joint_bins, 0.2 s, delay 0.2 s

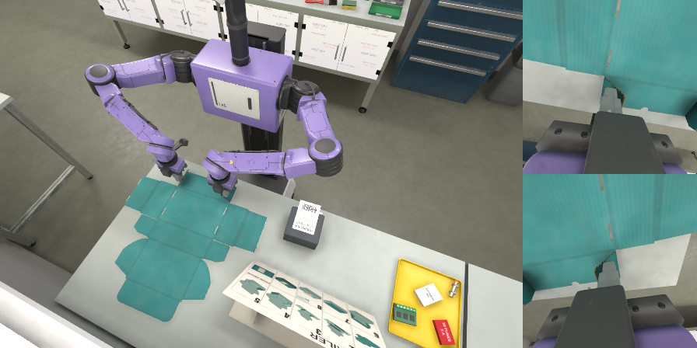R joints 104 46 70 120 -59 -91 97, 418 -137 55, 0 0 -100, 3 -100 0, 0. L joints 103 34 72 116 -58 -90 108, 410 69 56, 0 0 -100, 3 -100 0, 0. Torso joints 698. Base. Camera 774 388 958, -47 -21 -86, -38 93 -2

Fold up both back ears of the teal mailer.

120 123 132 98 130 126 105 0 122 130 130 103 129 125 103 0 128 128 128 128
